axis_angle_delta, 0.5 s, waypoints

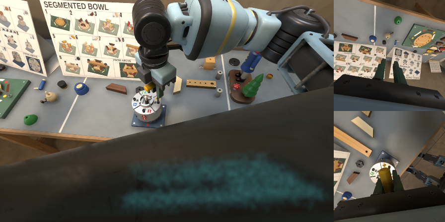R 393 -62 173, -1 0 -100, -90 -44 1, 18. L 467 380 315, 58 -1 -82, 30 94 19, 21. Base. Head -15 60. Camera 110 -17 541, 48 -13 -87, -26 -97 0

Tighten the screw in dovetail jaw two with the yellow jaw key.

right position: 0.0 0.0 0.0; rotation: -0.01 0.00 -1.00 62.9; gripper: 0.0
left position: 0.0 0.0 0.0; rotation: 0.06 0.99 -0.11 0.7
base: 0.0 0.0 0.0
head: 0.2 -0.1
